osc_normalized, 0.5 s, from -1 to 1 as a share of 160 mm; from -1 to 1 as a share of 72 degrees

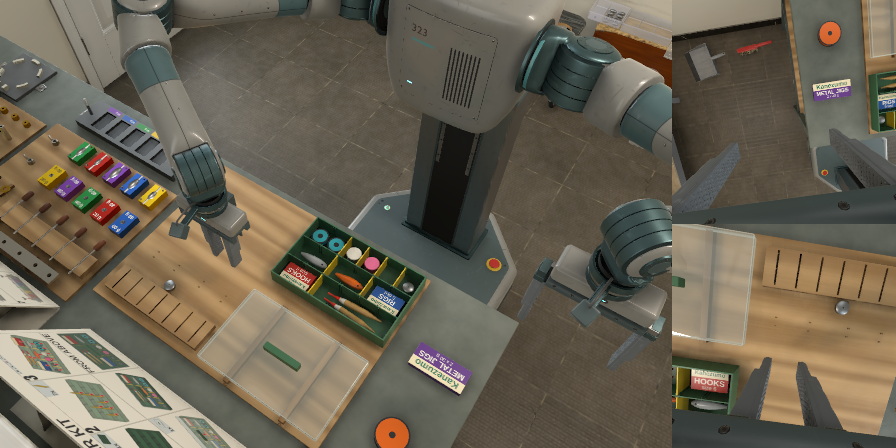R 609 -188 83, -1 0 -100, 1 -100 0, 36. L 494 422 259, 0 0 -100, 0 -100 0, 128. Base. Camera 975 352 1053, -46 -34 -82, -57 82 -1

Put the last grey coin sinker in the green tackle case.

[0.465, -0.395, -0.116, 0.000, 0.000, 0.000, 0.44, 0.000, 0.000, 0.000, 0.000, 0.000, 0.000, -1.00, 0.000, 0.000, 0.000]
